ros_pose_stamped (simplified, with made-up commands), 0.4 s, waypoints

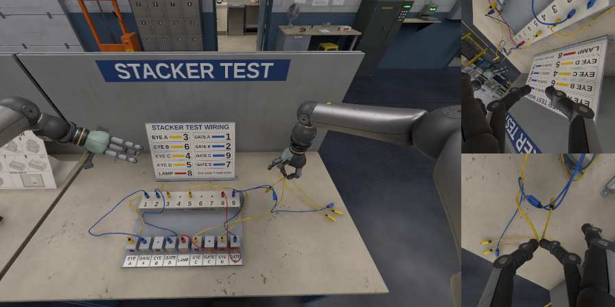R 610 -242 183, 0 1 -100, 73 68 1, 0, tips 0 -8 146, 23 78 145, 0 9 147, -23 88 141. L 615 364 314, 22 -73 -65, 61 62 -49, 23, tips 0 21 145, 23 -102 129, 0 -19 147, -23 -99 133. Base. Head 0 45. Camera 138 1 791, 70 0 -71, 0 -100 0
right_pose: {position: {x: 0.6101, y: -0.2419, z: 0.1833}, orientation: {x: -0.400, y: -0.916, z: -0.005, w: 0.003}}
right_gripper: {position: 0.0000}
right_thumb: {thumb_x: 0.0000, thumb_y: -0.0081, thumb_z: 0.1460}
right_index: {index_x: 0.0230, index_y: 0.0777, index_z: 0.1452}
right_middle: {middle_x: 0.0000, middle_y: 0.0094, middle_z: 0.1473}
right_ring: {ring_x: -0.0230, ring_y: 0.0882, ring_z: 0.1406}
left_pose: {position: {x: 0.6149, y: 0.3640, z: 0.3144}, orientation: {x: 0.259, y: 0.872, z: -0.348, w: 0.228}}
left_gripper: {position: 0.0228}
left_thumb: {thumb_x: 0.0000, thumb_y: 0.0211, thumb_z: 0.1448}
left_index: {index_x: 0.0230, index_y: -0.1024, index_z: 0.1291}
left_middle: {middle_x: 0.0000, middle_y: -0.0194, middle_z: 0.1466}
left_ring: {ring_x: -0.0230, ring_y: -0.0986, ring_z: 0.1327}
base: {forward: 0.0000, left: 0.0000, turn_left: 0.000}
head: {pan: 0.000, tilt: 0.786}

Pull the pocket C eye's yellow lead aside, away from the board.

right_pose: {position: {x: 0.4753, y: -0.3046, z: 0.2052}, orientation: {x: -0.508, y: -0.861, z: -0.002, w: 0.006}}
right_thumb: {thumb_x: 0.0000, thumb_y: 0.0161, thumb_z: 0.1323}
right_index: {index_x: 0.0230, index_y: 0.0780, index_z: 0.1448}
right_middle: {middle_x: 0.0000, middle_y: -0.0244, middle_z: 0.1266}
right_ring: {ring_x: -0.0230, ring_y: 0.0884, ring_z: 0.1407}
left_pose: {position: {x: 0.6148, y: 0.3639, z: 0.3143}, orientation: {x: 0.259, y: 0.872, z: -0.348, w: 0.228}}
left_gripper: {position: 0.0229}
left_thumb: {thumb_x: 0.0000, thumb_y: 0.0210, thumb_z: 0.1447}
left_index: {index_x: 0.0230, index_y: -0.1022, index_z: 0.1294}
left_middle: {middle_x: 0.0000, middle_y: -0.0195, middle_z: 0.1466}
left_ring: {ring_x: -0.0230, ring_y: -0.1020, ring_z: 0.1293}
